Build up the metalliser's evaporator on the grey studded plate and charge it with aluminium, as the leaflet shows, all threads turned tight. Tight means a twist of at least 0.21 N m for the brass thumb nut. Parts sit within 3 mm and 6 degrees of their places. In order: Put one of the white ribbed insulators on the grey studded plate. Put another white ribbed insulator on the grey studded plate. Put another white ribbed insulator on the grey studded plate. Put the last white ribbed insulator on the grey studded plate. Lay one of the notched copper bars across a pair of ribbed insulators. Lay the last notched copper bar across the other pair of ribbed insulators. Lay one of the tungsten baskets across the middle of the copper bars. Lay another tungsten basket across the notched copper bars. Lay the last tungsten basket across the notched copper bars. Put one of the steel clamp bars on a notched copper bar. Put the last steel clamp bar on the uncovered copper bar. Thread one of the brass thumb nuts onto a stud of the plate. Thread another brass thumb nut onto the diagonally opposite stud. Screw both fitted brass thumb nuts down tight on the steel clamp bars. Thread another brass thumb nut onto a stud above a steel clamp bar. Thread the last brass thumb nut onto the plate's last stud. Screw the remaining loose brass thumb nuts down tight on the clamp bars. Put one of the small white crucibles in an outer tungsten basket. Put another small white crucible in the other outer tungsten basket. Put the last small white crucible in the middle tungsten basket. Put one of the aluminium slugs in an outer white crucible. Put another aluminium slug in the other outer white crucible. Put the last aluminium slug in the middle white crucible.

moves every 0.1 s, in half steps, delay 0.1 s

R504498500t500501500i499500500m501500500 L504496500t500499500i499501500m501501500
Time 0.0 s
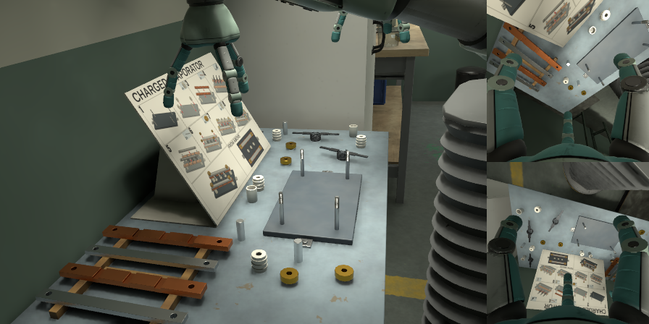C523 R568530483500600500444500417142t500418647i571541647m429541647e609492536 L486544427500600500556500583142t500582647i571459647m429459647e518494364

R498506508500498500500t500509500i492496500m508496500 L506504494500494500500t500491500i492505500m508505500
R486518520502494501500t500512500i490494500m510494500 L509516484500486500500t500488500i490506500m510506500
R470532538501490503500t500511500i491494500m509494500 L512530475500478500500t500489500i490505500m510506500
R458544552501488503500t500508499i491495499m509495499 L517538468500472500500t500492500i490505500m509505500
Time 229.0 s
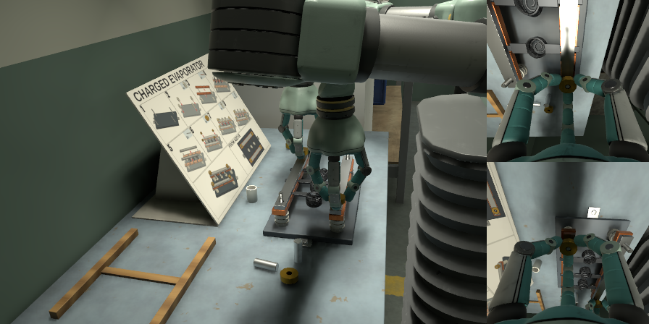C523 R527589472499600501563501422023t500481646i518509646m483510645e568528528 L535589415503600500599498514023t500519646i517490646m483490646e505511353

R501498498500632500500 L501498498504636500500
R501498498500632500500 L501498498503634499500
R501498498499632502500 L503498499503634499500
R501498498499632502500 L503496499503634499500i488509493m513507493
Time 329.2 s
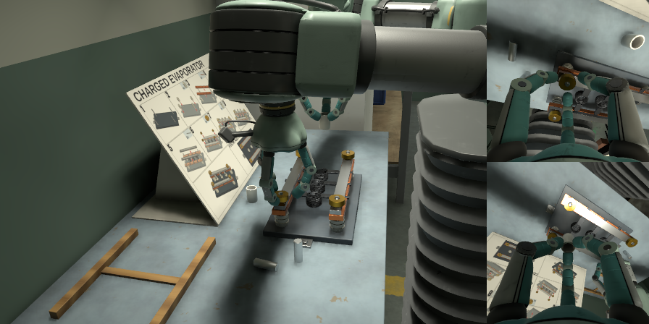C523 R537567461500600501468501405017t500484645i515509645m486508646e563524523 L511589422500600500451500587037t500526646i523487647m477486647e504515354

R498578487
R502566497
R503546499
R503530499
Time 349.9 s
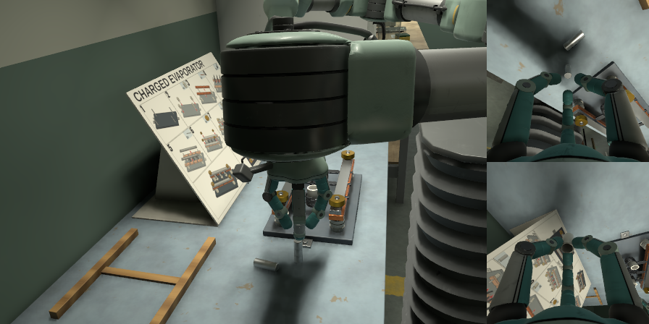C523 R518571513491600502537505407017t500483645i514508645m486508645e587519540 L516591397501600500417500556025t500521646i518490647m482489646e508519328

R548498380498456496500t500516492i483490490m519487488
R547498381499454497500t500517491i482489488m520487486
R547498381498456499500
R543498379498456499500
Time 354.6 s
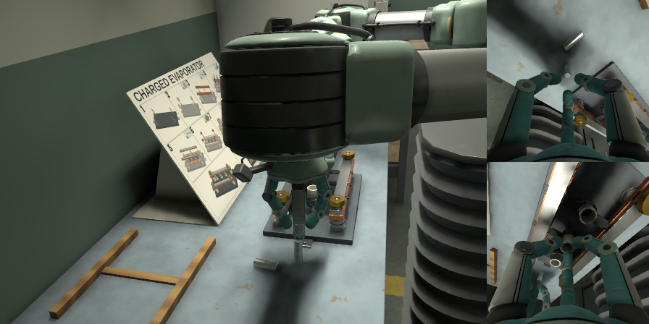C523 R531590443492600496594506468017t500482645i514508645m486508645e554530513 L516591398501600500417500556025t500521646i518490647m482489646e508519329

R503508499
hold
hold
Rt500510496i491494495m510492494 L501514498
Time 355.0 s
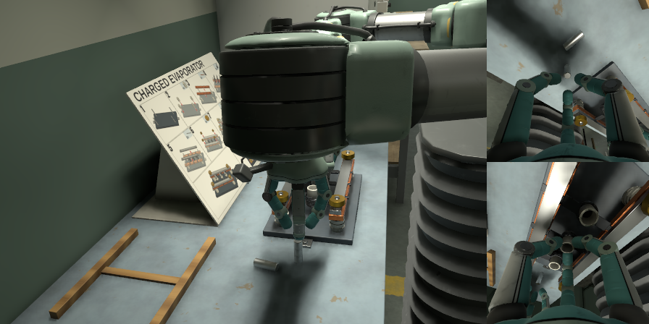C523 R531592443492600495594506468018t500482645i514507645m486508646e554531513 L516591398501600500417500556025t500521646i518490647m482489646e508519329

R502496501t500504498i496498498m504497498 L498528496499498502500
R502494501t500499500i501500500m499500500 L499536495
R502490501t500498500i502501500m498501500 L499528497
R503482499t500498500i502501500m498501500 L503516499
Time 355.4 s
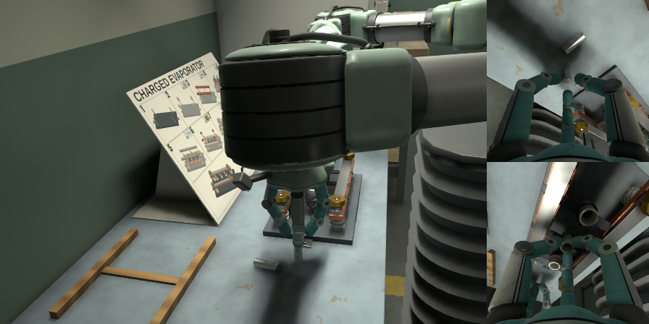C523 R531591443492600496594506468020t500481646i515508645m484509646e554531513 L515596397500600500417500556025t500521646i518490647m482489646e508523329

R504474500
R504466500
R503464499t500499500i502501500m497502500
R502464501t500498501i503502501
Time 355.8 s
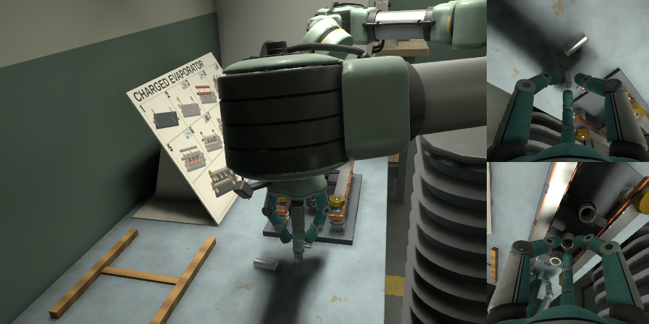C523 R531588443492600496594506468023t500479646i517509645m483509646e554528513 L515597397500600500417500556025t500521646i518490647m482489646e508523329

R502470501i503502501
R502480501t500498501i502502501m498501501
hold
hold
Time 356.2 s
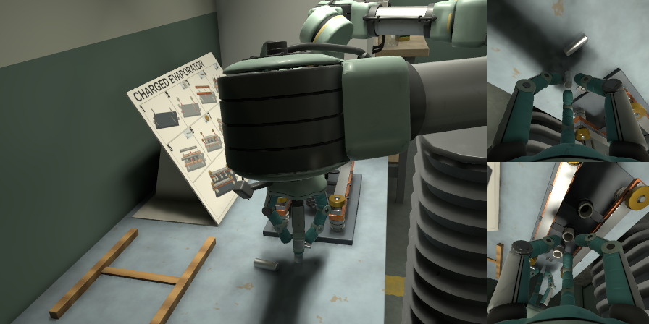C523 R531583443492600496594506468029t500478646i519511646m480511646e555525513 L515597397500600500417500556025t500521646i518490647m482489646e508523329

R503498499
hold
Lt500496500i496502500m503502500
Lt500495500m504502500
Li496502500m504503500
Lt500495500i495503500m504503500
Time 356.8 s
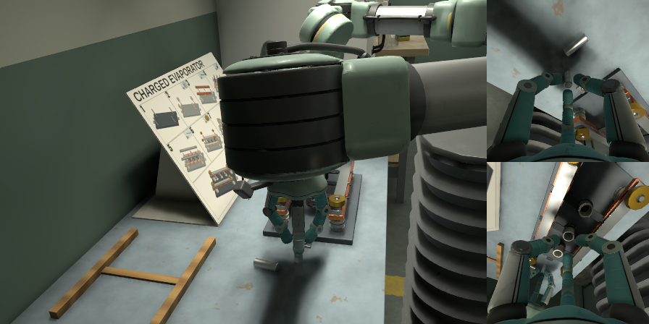C523 R531582443492600496594506468030t500477647i520511646m479511647e554525513 L515597397500600500417500556020t500518647i516491647m484490647e508523329

Lt500496500m504503500
Lt500498499i497502499m503501499
Lt500492496i490506494m510506494
Lt500486493i482510489m518510489
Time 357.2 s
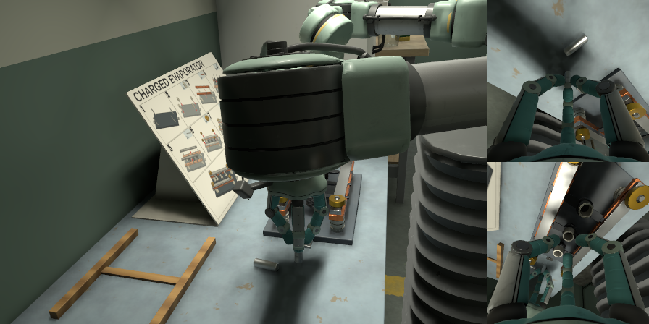C523 R531582443492600496594506468030t500477647i520511646m479511647e554525513 L515597397500600500417500556012t500514647i512493647m487493647e508523329

Lt500484492i480511487m520511487
Lt500484491i479512486m521512486
Lm520512486
Lt500485492i481511487m519512487
Lt500486492m519511488
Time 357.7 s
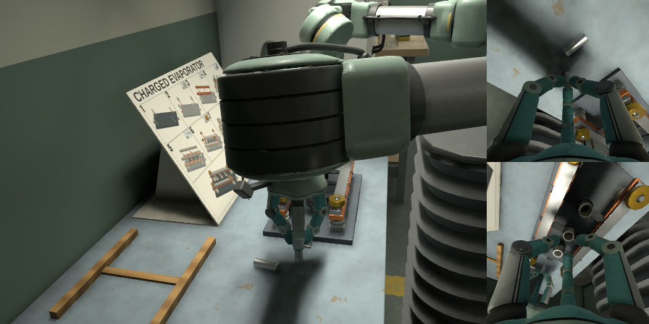C523 R531582443492600496594506468030t500477647i520511646m479511647e554525513 L515597397500600500417500556008t500511645i510494646m489494645e508523329

hold
R502496504500502500500m501500500 L502494501
R500488516501504498500t500505498i495497498m506497497 L502474501i482510488m518511488
R499480534501510498500t500502500i499499501m502499500 L502446501
R497480563500516496500t500505498i494496498m507496497 L504414505
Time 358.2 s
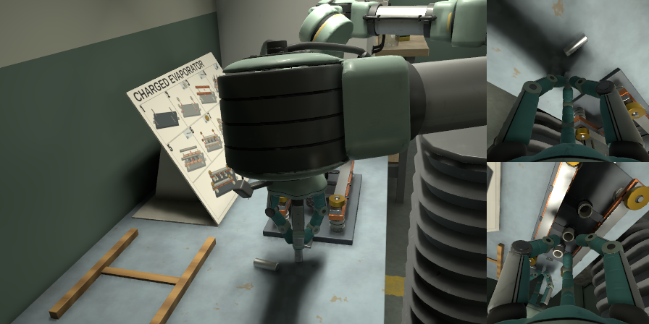C523 R531582444493600496594506467029t500478646i519511646m481511646e555524514 L515597397500600500417500556008t500511645i510494646m489494645e508523329

R497486589501524494500t500509496i488493494m512493494 L508396514
R495492606501528494500t500499501i501501501m499501501 L519402543500502500500
R495496611501530494500 L528424575
R495498606503528495500 L536456600
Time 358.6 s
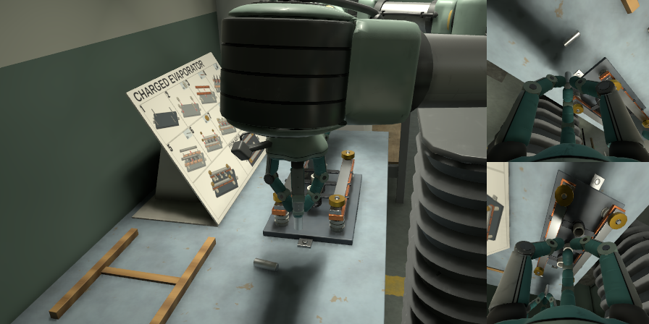C523 R530580457495600497589503455010t500485644i511506643m490506643e563522523 L516581399500600500417500556008t500511645i510494646m489494645e508513330

R494498596504526493500 L538480608
R494498580503522495500 L538494606
R495498567502518497500 L535500595
R498498550502514497500 L529504577
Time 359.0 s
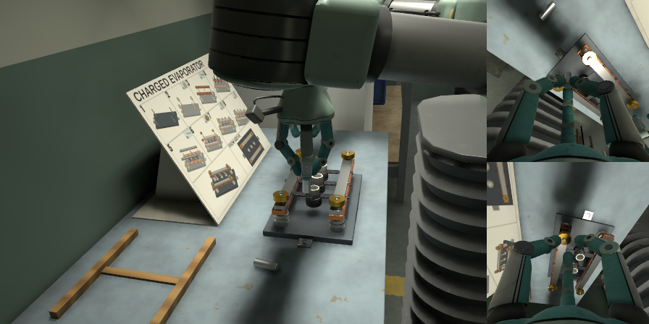C523 R529580475499600499581500441025t500479647i518510647m482510647e572522531 L522575418500600499417500556008t500511645i510494646m489494645e505510350

R499496537504510498500 L524510561
R500496519 L515516537
R500496507502502501500 L509518517
L503514502
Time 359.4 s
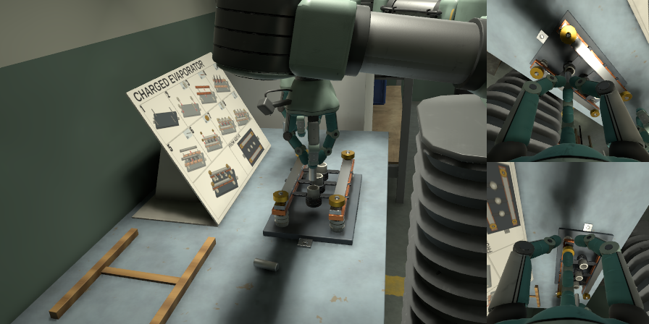C523 R528580483500600500577500436026t500479647i518510647m482510647e576521534 L527577430500600499417500556008t500511645i510494646m489494645e505511364

hold
hold
hold
hold
hold
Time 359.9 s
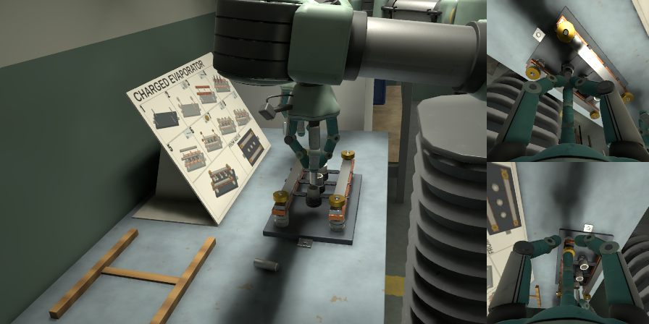C523 R528580484500600500576500436026t500479647i518510647m482510647e577521534 L527579431500600500417500556008t500511645i510494646m489494645e505513364

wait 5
R500496496 L500498496
hold
hold
hold
hold
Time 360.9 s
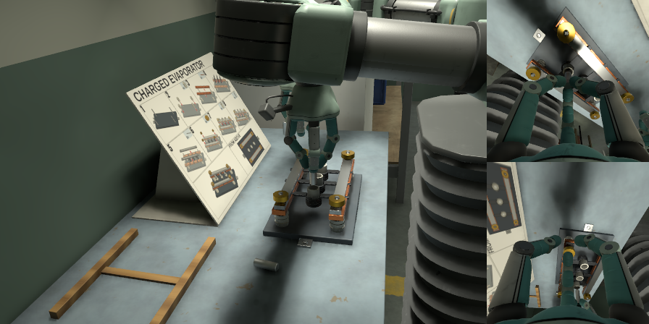C523 R528579483500600500577500436026t500479647i518510647m482510647e576521534 L527579430500600500417500556008t500511645i510494646m489494645e505513364

hold
L501502498
L500504496
L500508496
L502508497
L501510498
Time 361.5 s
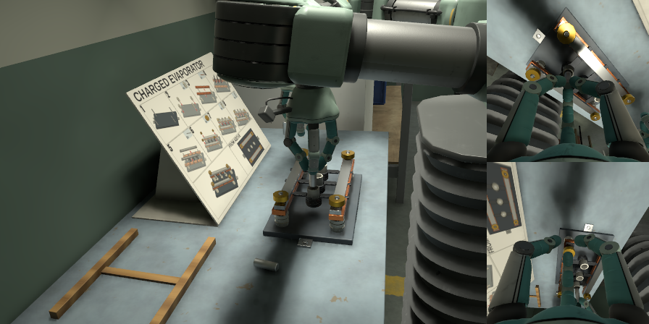C523 R528579483500600500577500436026t500479647i518510647m482510647e576521534 L526580430500600500417500556008t500511645i510494646m489494645e505513364

L503510499
L501510498
L503510499
L502512497
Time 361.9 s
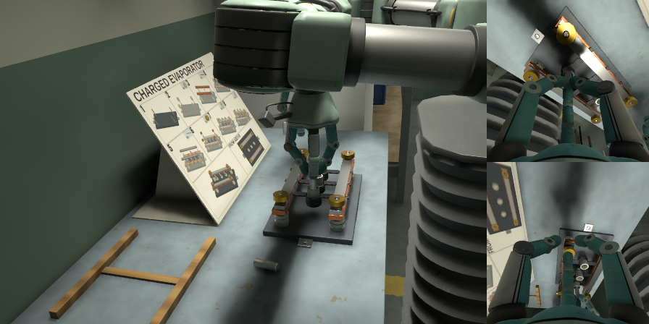C523 R528580483500600500577500436026t500479647i518510647m482510647e576521534 L526583430500600500417500556008t500511645i510494646m489494645e505515364

L502512497
L502512497
L501512498
L501512498
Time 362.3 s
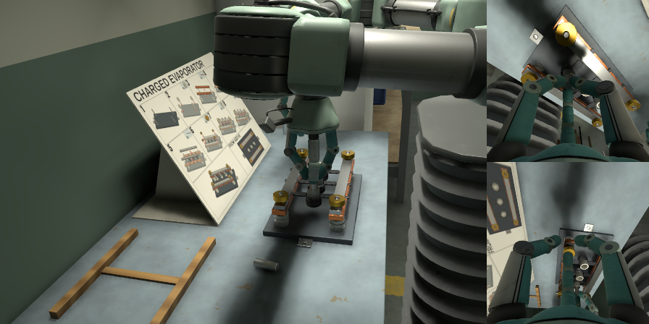C523 R528580483500600500577500436026t500479647i518510647m482510647e576521534 L526585430500600500417500556008t500511645i510494646m489494645e505516364

L502512497
L502510497
L502508497
hold
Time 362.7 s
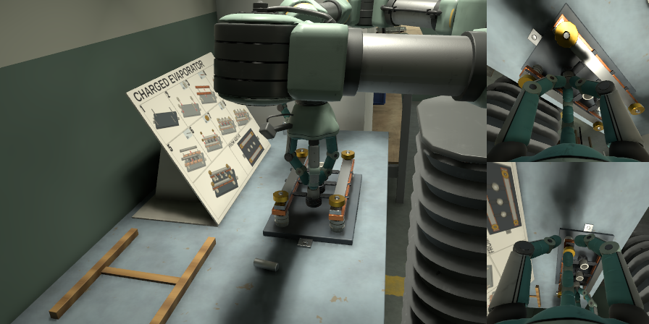C523 R528580483500600500576500436026t500479647i518510647m482510647e576521534 L526588430500600500417500556008t500511645i510494646m489494645e504518364

L501500498
hold
L501498498
hold
R502482497 Lt500493496i491505495m509506495
R502456497 L501496498t500499500i499500500m501500500
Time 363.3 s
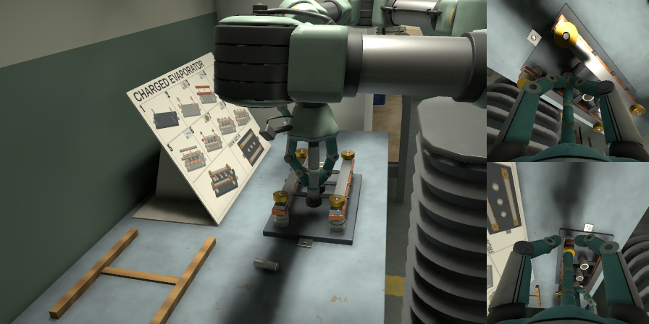C523 R528580483500600500577500436026t500479647i518510647m482510647e576521534 L526588430500600500417500556008t500511645i510494646m489494645e504519364

R502420501500504500500 L502494497t500501500i501499500m499499500
R504394509500514500500 L502490497t500503500i502499500m498499500
R507392535500524500500 L502482497t500504499i503499499m497499499
R514414571500534500500 L502470497t500509500i507496500m493496500
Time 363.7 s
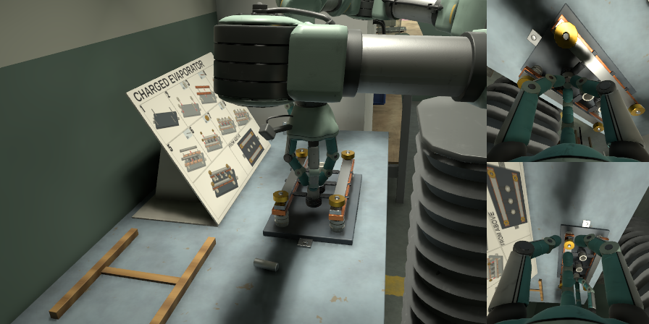C523 R528569484500600500575500434026t500479647i518510647m482510647e577514534 L526588430500600500417500556012t500514646i512493646m487492646e504518364

R517448605500540500500 L493462489t500509500i508495500m493496500
R520476623500544500500 L480458472501498498500t500507501m494496501
R521492631500546500500 L459464451501494498500i504498501
R521498631501546498500 L444474430501492498500
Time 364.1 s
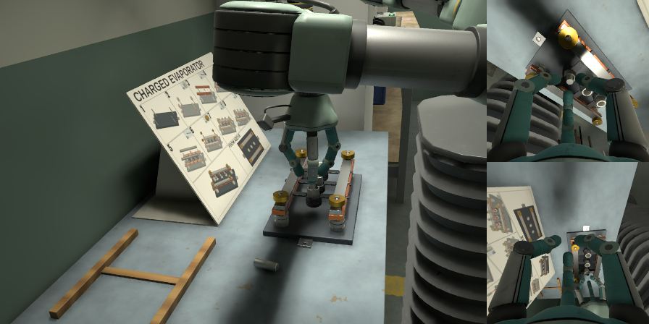C523 R531557503500600499555500416026t500479647i518510647m482510647e592509541 L524581427500600500417500556030t500523646i520488646m480489646e505514358

R519498630501546498500 L431488413500490500500
R517496628501544498500 L424496404500490500500
R505496629502544501500 L421500402500490500500
R488498627502544501500 L421502405500490500500
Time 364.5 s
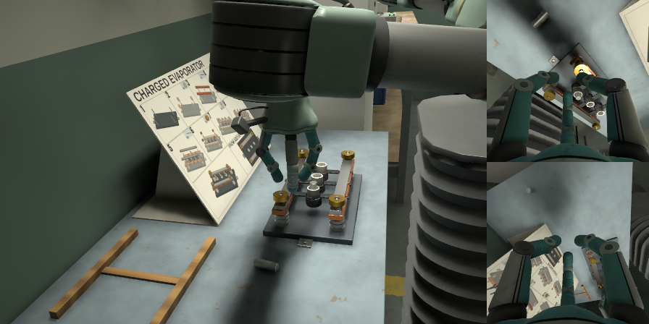C523 R533557523500600499533499405026t500479647i518510647m482510647e600510544 L513579415501600500414500551032t500524646i521488647m479488646e505513345

R468508621502546501500 L428516413500492500500
R452526609503544499500 L441536426499494502500
R453556584503538499500 L459554448499496502500
R466590550503526499500 L478560471
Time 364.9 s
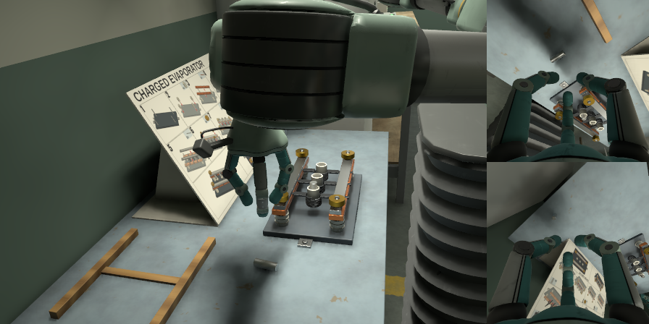C523 R529559546500600499505499400026t500479647i518510647m482510647e599511544 L500582400501600501412500547032t500524646i521488647m479488646e508514329

R485612521502516501500 L493552489
R497616505 L502540497
R503602499 L504524498
R502582497
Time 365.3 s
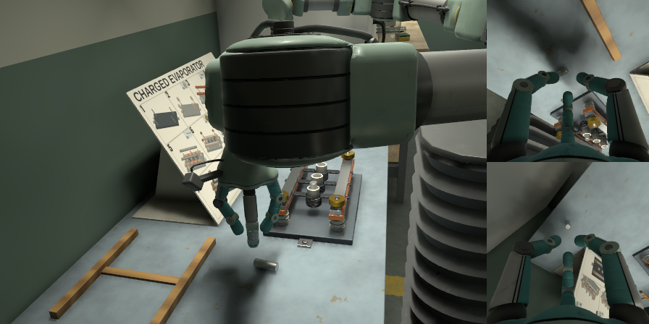C523 R525577553501600499493500400026t500479647i518510647m482510647e595520544 L497592396501600500411500546032t500524646i521488647m479488646e508520327

R500562496
R500542496
R500524496 L501498498
hold
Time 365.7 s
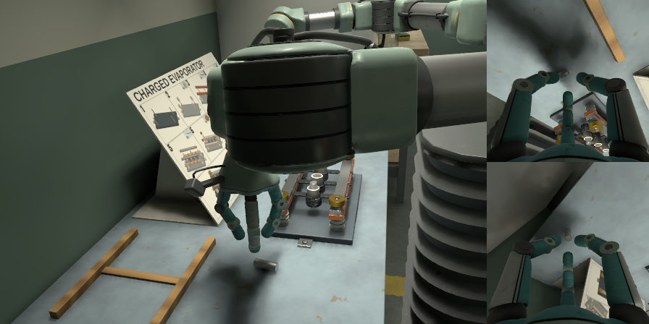C523 R525590553500600500493500400026t500479647i518510647m482510647e595527544 L497594396500600500411500546032t500524646i521488647m479488646e508521327

hold
hold
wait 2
R500512496
R499526495
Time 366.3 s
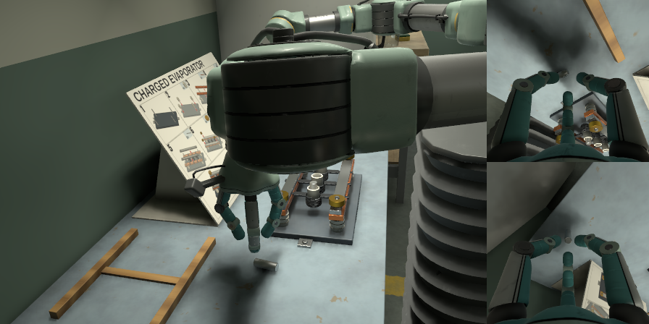C523 R525591553500600500493500400026t500479647i518510647m482510647e595528544 L497594396500600500411500546032t500524646i521488647m479488646e508521327

R499534495
R499526497
R501514498
R502504497
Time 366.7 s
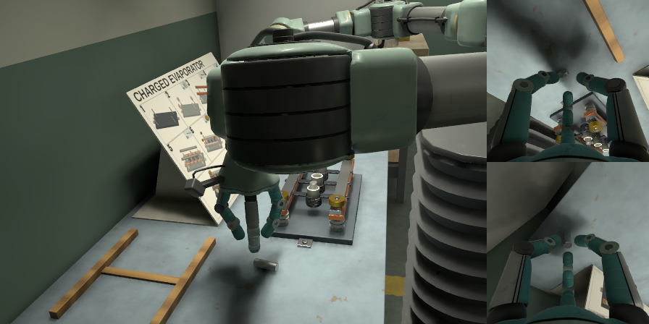C523 R524596552500600500493500400026t500479647i518510647m482510647e594531544 L497594396500600500411500546032t500524646i521488647m479488646e508521327

hold
hold
hold
Rt500505500i496497500m504498500
Ri495497500m504497500
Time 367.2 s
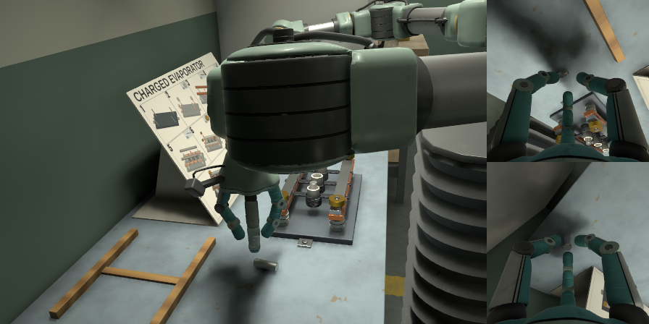C523 R524597552500600500493500400026t500479647i518510647m482510647e594531544 L497594396500600500411500546032t500524646i521488647m479488646e508521327

Rt500506500m504497500
Rt500505500i495497500m505497500
Rt500502499i496498498m503498499
Rt500508496i489494494m511494494
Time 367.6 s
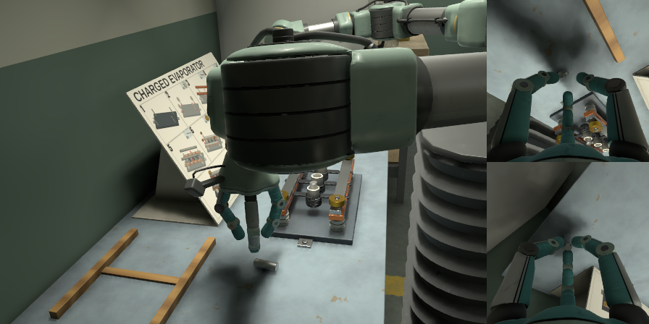C523 R524597552500600500493500400014t500486647i513507647m486508647e594531544 L497594396500600500411500546032t500524646i521488647m479488646e508521327

Rt500503499i496498499m503498499
Rt500508497i491495496m509495496
Rt500513494i484491491m516491491
Rt500516491i480488486m520489486
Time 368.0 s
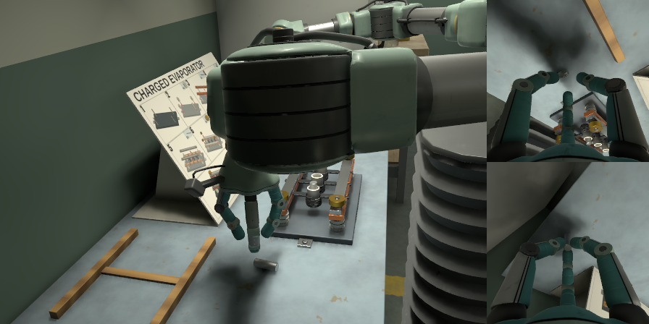C523 R524597552500600500493500400010t500487646i511506647m488507647e594531544 L497594396500600500411500546032t500524646i521488647m479488646e508521327

Rt500513493i483490489m517491489
Rt500511494i486492491m514492491
Rt500510495i487493492m513493492
Rt500509496m512493493
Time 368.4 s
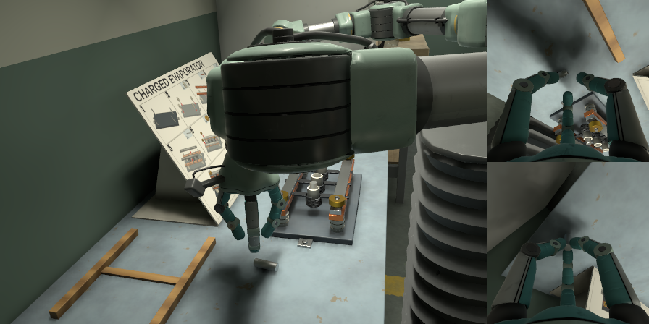C523 R524597552500600500493500400008t500488646i511506646m489506646e594531544 L497594396500600500411500546032t500524646i521488647m479488646e508521327

Ri488493493
hold
R501492498t500509496i489494494m511494494
R501470498t500508496
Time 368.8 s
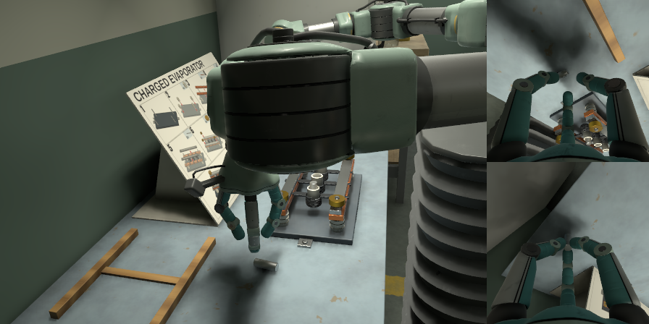C523 R524597552500600500493500400009t500488646i511506646m489506646e594531544 L497594396500600500411500546032t500524646i521488647m479488646e508521327

R501442498i490494494
R502408497m510495494
R502384497t500507496i490495495m510495495
R502372497
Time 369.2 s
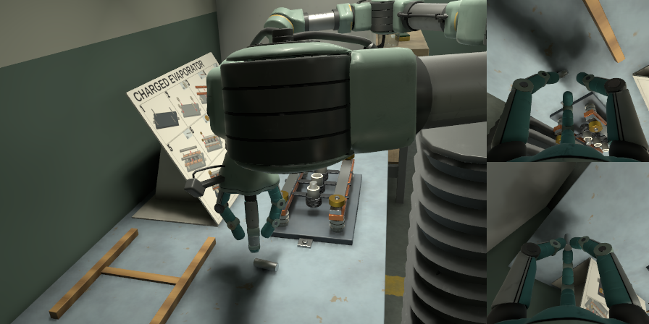C523 R524587552500600500493500400009t500488646i511506646m489506646e595527544 L497594396500600500411500546032t500524646i521488647m479488646e508521327

R502368497
R502370489t500508496i489494494m511494494
R504376477t500509496i488493493m512493493
R507400444m513493493
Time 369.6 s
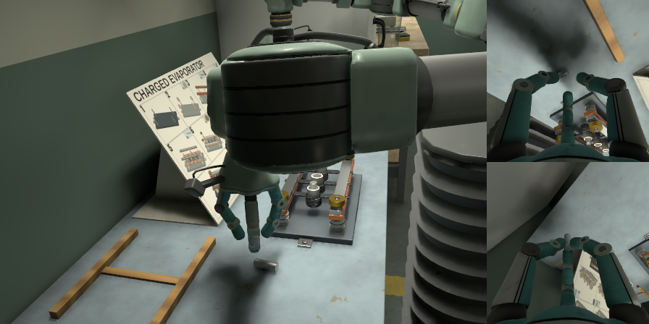C523 R524564551500600500493500400009t500488646i511506646m489506646e594516543 L497594396500600500411500546032t500524646i521488647m479488646e508521327

R511430411i487493493
R512462384m512493493
R514484374i488493493
R515496372t500508496i488494493m512495494
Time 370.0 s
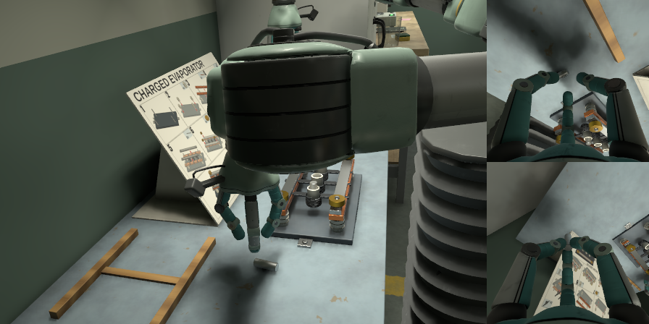C523 R526553536500600500493500400009t500489646i511506647m488505646e595508542 L497594396500600500411500546032t500524646i521488647m479488646e508521327

R515498372t500507496m512496494
R516498370t500507497i489495494m511496495
R516498370t500506497
R516498370
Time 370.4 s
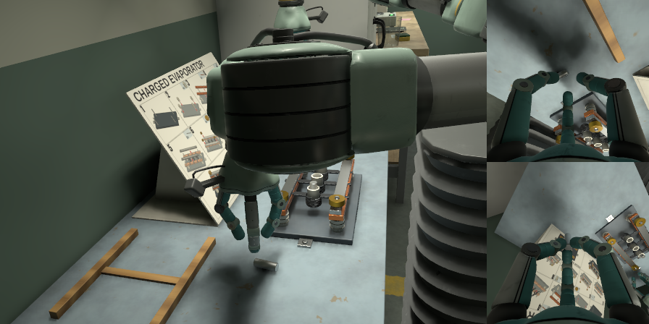C523 R528553514500600501493501400009t500489646i511506647m488505646e592509541 L497594396500600500411500546032t500524646i521488647m479488646e508521327

R515498372
R513498371m511497494
R516498370
R516498370m511497495
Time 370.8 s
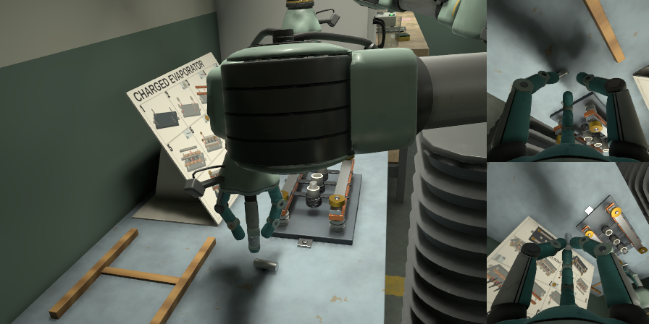C523 R530553491500600500493500400009t500489646i511506647m488506646e583510537 L497594396500600500411500546032t500524646i521488647m479488646e508521327

R515498372
R514504374i488494493m512496494
R514514378
R513544399
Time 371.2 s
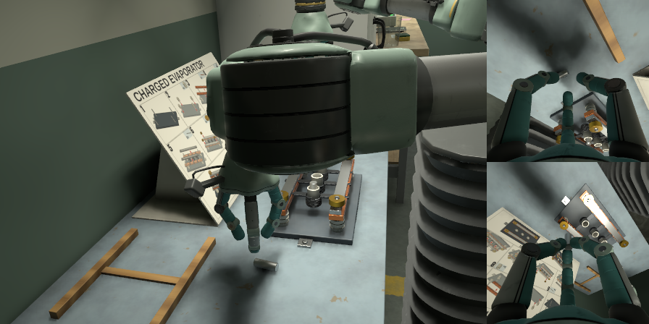C523 R533554468500600500493500400009t500489646i511506647m488506646e570511528 L497594396500600500411500546032t500524646i521488647m479488646e508521327

R511574425
R507594460
R505594484
R503580499t500507497m513497494
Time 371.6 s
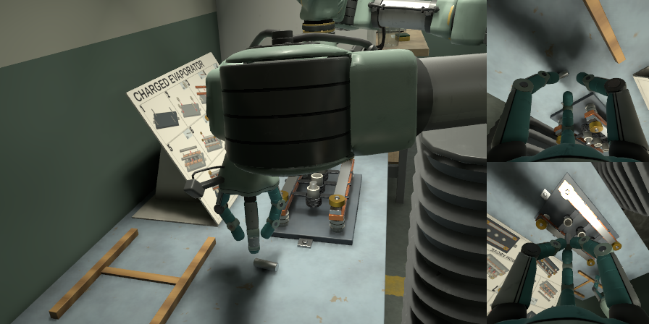C523 R534567456500600500493500400009t500489646i511506646m488506646e560520519 L497594396500600500411500546032t500524646i521488647m479488646e508521327

R503564502
R503544502i488495494
R503528499t500506497
R503514499
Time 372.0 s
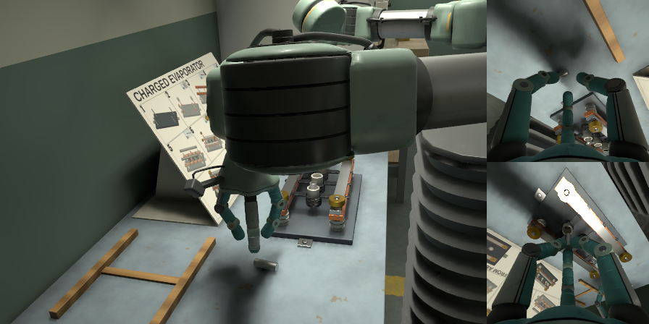C523 R534578456500600500493500400009t500489646i511506647m489507646e560529520 L497594396500600500411500546032t500524646i521488647m479488646e508521327

Rt500505498i488496494m511497495
hold
Rt500504498i489496494
hold
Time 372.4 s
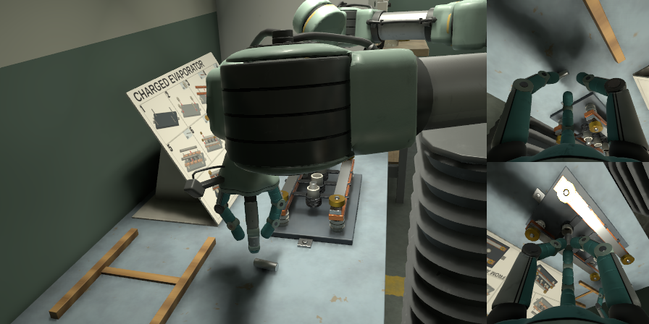C523 R534579456500600500493500400009t500489646i511507647m488507646e560530520 L497594396500600500411500546032t500524646i521488647m479488646e508521327

Rt500503498i490496495m510498496
Rm509498496
Ri489496495m510498495
Rt500505498i487495494m512497494
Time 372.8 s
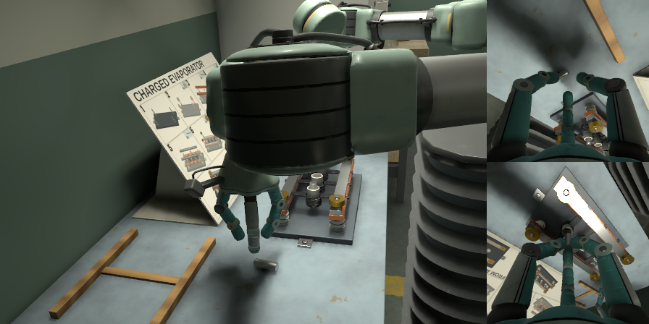C523 R534579456500600500493500400009t500489646i512506647m488507646e560530520 L497594396500600500411500546032t500524646i521488647m479488646e508521327

Rt500506497i486495492m513496493
Rm514496493
Ri486495493m513496494
hold
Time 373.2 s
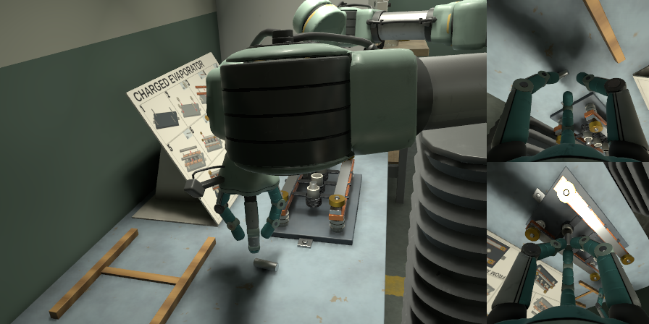C523 R534579456500600500493500400009t500489646i511506646m489507646e560530520 L497594396500600500411500546032t500524646i521488647m479488646e508521327

Rt500506497i486495492m514496493
Ri485494492
R503498502i486495492
hold
